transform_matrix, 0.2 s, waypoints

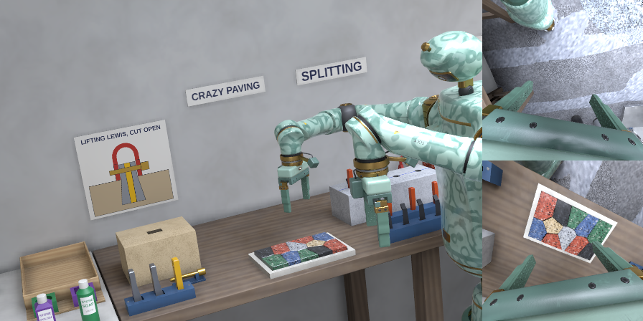R 531 -231 971, 0 0 -100, 56 83 0, 110. L 416 422 1108, 0 0 -100, 0 100 0, 110. Base. Camera 646 1672 1608, 2 -97 -25, -99 2 -14
right matrix: -0.828 0.561 0.000 0.531 0.561 0.828 -0.003 -0.231 -0.002 -0.002 -1.000 0.971; gripper: 0.110
left matrix: -1.000 0.000 0.000 0.416 0.000 1.000 -0.001 0.422 0.000 -0.001 -1.000 1.108; gripper: 0.110
base: 0.000 0.000 0.000

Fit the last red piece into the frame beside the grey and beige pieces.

done
